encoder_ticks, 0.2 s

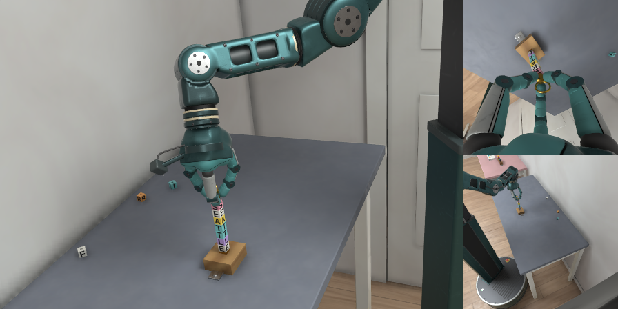R joints -100 40 50 24 -83 107, -18 501 159, 26 -4 -97, 96 -14 26, 11, tips 0 -14 152, 12 7 152, -12 7 152. Torso joints 839. Camera -872 530 644, 90 -7 -43, -14 -98 -12
908,2502,2620,2318,1108,3264,11,0,-14,152,12,7,152,-12,7,152,839

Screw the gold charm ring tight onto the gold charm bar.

905,2492,2642,2246,1213,3581,0,0,-7,148,2,1,147,-2,1,147,839
